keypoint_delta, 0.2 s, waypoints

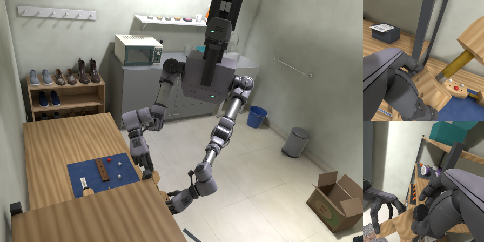R -3 783 813, 41 89 -19, 18 -28 -94, 40, tips 15 19 124, 23 74 126, 5 75 126, -11 40 66, -27 38 60. L 83 947 770, -69 65 33, 44 1 90, 73, tips 13 -5 124, 25 -92 128, 5 -93 126, -15 -92 121, -31 -61 109. Base. Camera 1200, 10 54 84, 98 -18 0

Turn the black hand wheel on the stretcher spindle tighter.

R498500500481506488524490513t500500500i500500500m500500500r500500500l500500500 L500498499494500487508501514t504464494i499512502m500513500r500503500l499499501 B500500500
